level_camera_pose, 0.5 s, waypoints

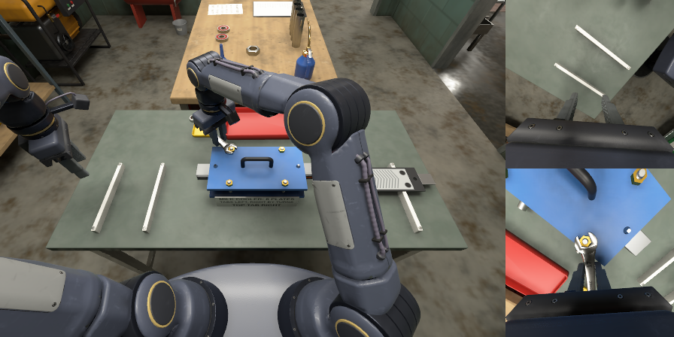R -101 516 467, 0 100 0, -71 0 -71, 19. L -408 436 314, 0 100 0, 50 0 -87, 45. Base. Head 0 55. Camera 1452, 0 82 57, 100 0 0
R475629367500600500429500429019 L398609328500600500550500413045 B500500500 E500500

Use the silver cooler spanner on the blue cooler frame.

R474629366500600500436500423000
